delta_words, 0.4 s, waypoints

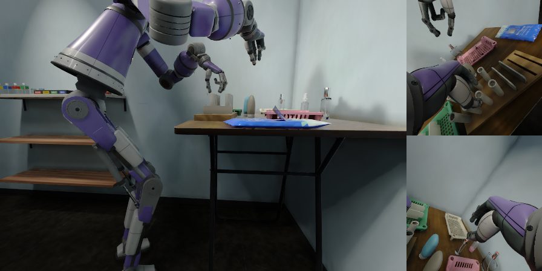R 222 -194 820, 33 82 47, 47 -58 67, 24, tips 15 27 125, 23 66 125, 6 67 126, -10 40 66. L 56 -74 898, 0 100 0, -92 0 39, 36, tips 15 -22 125, 24 -72 126, 6 -72 126, -10 -40 67. Base. Camera 806, 0 16 99, 100 0 0

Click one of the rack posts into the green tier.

R right 0 tipaway 0 open 1t500500500i500500500m500500500r500500500 L down 11 away 2 tipaway 0 close 8t500495500i500506500m500505500r500500500 B500500500
